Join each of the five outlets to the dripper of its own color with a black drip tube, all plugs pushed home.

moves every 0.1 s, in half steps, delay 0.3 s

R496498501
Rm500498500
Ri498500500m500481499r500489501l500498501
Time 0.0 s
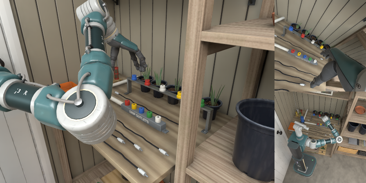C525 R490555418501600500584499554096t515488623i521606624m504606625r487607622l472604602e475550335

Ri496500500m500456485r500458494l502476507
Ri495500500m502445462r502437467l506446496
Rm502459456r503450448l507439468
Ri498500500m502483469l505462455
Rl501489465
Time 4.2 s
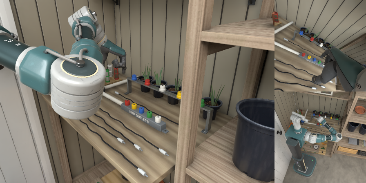C525 R477563433498600503582499557048t515503624i516588623m506544575r490541566l479539560e471537340

R410536561505496503500t501511496i501493499e486546575
R408536559507496505500t501510499i501495500e479546572
R411534555507496505500t500503499i500497500
R426528544
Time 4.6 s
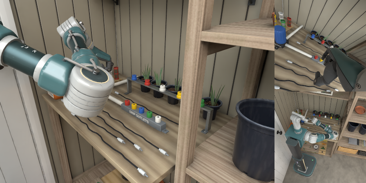C525 R460571448495600507581500558028t516516608i517574608m506544575r490541566l479539560e471546356

R446520533502498502500t500499500
R471510519t500502500i500499500
Rt500504499i501494498m500500499r500500499l500500499
R496498501t500501500i500499500l501500500
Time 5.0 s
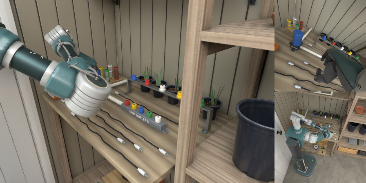C525 R443578459492599511580500560018t517524606i517568608m506544575r490541566l479539560e466555371

Rt501505499i501496499
Rt500500501i499503501m500500501l500500501
hold
hold
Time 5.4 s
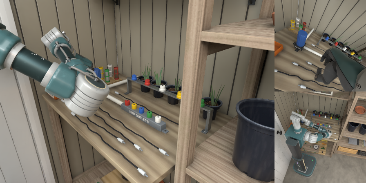C525 R440579461492599511579500561013t517526606i518565607m506544574r490540566l479539559e465557374

R496500501t500499500
hold
hold
B497496504
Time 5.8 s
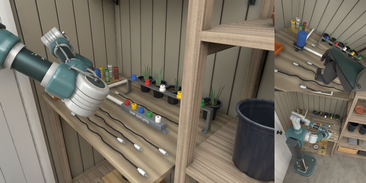C525 R439579461492599511579500561015t517526607i517568608m506544575r490540566l478539560e465557374

B491486515
B482474529
B478467536
B479469533
B487481520
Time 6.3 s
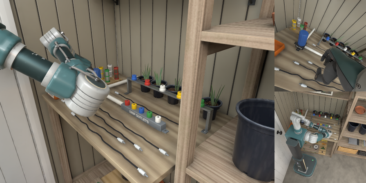C525 R437579460491599511578500563015t517526606i517568608m506544575r490540566l478539560e465557373

R499502508
hold
hold
hold
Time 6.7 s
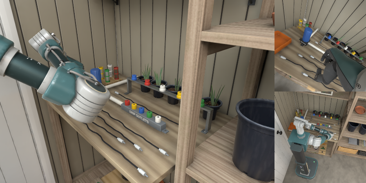C525 R432579451491599511573499569015t517526606i517568608m506544575r490540566l478539560e466557368

hold
hold
hold
hold
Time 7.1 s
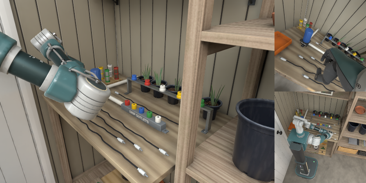C525 R432579454491599510573500569015t517526606i517568608m506544575r490540566l478539560e466557369

hold
hold
R493526495502500502500
R489556492505500503500
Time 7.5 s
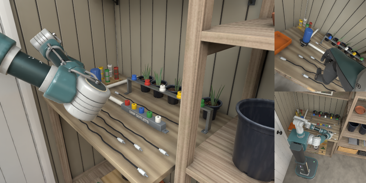C525 R432579453491599510573500569015t517526606i517568608m506544575r490540566l478539560e466557369

R486588486505502507500
R483606484507502507500e476536437
R481620483509502509500e473534433
R481616485509502509500e472532440
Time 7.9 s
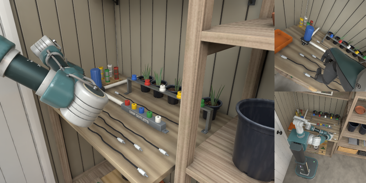C525 R431586452489599512573500569015t517526606i517568608m506544575r490540566l478539560e465560365

R486590488507502505500e475524455
R491558493505500503500e484514474
R493528497
R496512499
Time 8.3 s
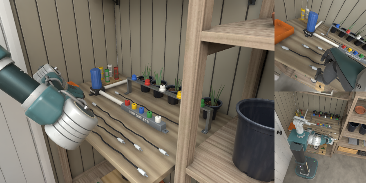C525 R427610449483597517574501568015t517526606i517568608m506544575r490540566l478539560e459567353

R498502500
hold
hold
R498502502
